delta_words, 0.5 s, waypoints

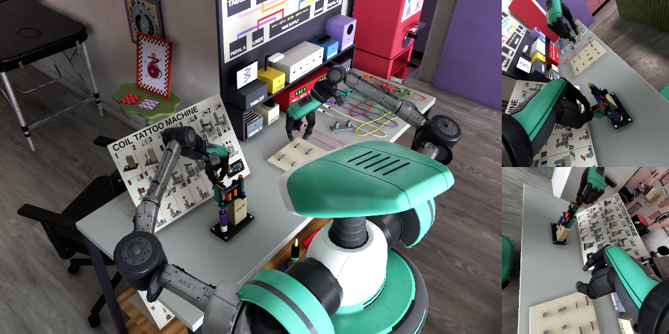R 147 830 1125, 0 100 0, -98 0 -21, 15, tips 15 26 125, 15 68 125, 6 43 74, -10 40 66, -21 39 59. L -94 848 951, 0 100 -1, -66 0 -75, 2, tips 15 -34 124, 16 -58 126, 6 -44 71, -9 -40 63, -21 -39 57. Base. Camera 1950, 0 65 76, 100 0 0

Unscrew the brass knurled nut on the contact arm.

R near 1 close 1t500500500i500500500m500500500r500500500l500500499 L right 1 ccw 61 close 2t501489497i502510497m500500494r499500496l500499496 B500500500
